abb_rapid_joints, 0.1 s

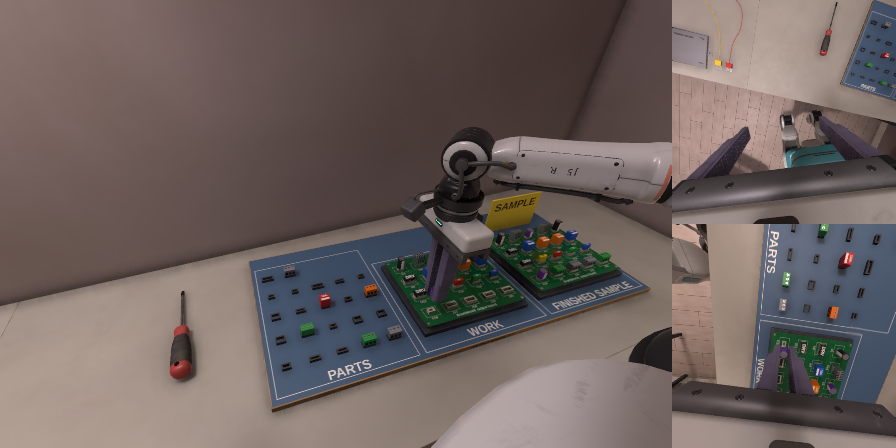R joints 64 98 -68 115 -89 85 133, 322 -476 94, 0 0 -100, 91 -42 0, 14. L joints 150 30 -110 98 141 -98 61, 350 130 394, 0 0 -100, 0 -100 0, 128. Torso joints 358. Base. Head -42 34. Camera 135 -60 525, 61 -56 -57, -68 -74 0
T_ROB_R: MoveAbsJ [64.2,97.5,-68.4,115.3,-88.7,85.1,132.9], vmax, fine, tool0;
T_ROB_R: g_MoveTo 14.3;
T_ROB_L: MoveAbsJ [149.6,30.5,-110.5,97.6,140.7,-97.6,61.0], vmax, fine, tool0;
T_ROB_L: g_MoveTo 128.0;
Set_torso [358.2];
Set_base [0.0,0.0,0.0];
Set_head [-42.5,34.4];

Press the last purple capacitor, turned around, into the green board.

T_ROB_R: MoveAbsJ [63.2,97.4,-69.4,115.1,-89.5,83.3,132.9], vmax, fine, tool0;
T_ROB_R: g_MoveTo 0.0;
T_ROB_L: MoveAbsJ [149.6,30.4,-110.5,97.5,140.7,-97.6,61.0], vmax, fine, tool0;
Set_base [-0.1,0.0,0.0];
Set_head [-42.4,34.4];
